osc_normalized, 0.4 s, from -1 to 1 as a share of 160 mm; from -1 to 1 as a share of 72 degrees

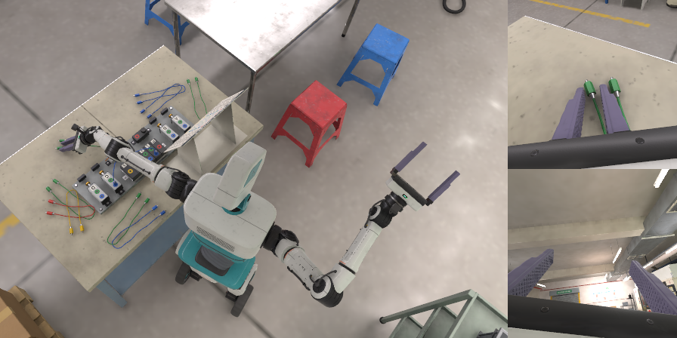R 382 -537 860, 74 -25 62, -13 -96 -24, 128. L 61 948 18, -35 71 -61, 90 44 0, 26. Base. Camera -487 -209 1995, 43 12 -90, 47 -87 10

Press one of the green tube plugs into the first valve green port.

[0.000, 0.000, 0.000, 0.000, 0.000, 0.000, -1.00, -0.039, 0.044, -0.009, 0.000, 0.000, 0.000, 0.59, 0.000, 0.000, 0.000]
